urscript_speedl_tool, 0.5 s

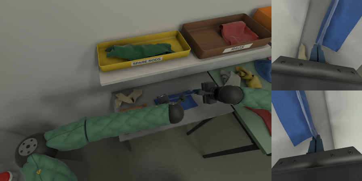R 342 662 396, -30 77 56, -15 -61 78, 2. L 126 662 328, -7 78 62, 33 61 -72, 2. Base. Camera 748, -2 85 52, 100 3 0

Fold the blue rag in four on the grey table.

speedl(in_tool([-0.014, -0.077, 0.015, 0.09, -0.04, -0.05]), a=5) # right
rq_move(255) # right
speedl(in_tool([-0.005, 0.082, 0.012, -0.08, -0.05, 0.02]), a=5) # left
rq_move(255) # left
set_base([0.000, 0.000, 0.000])
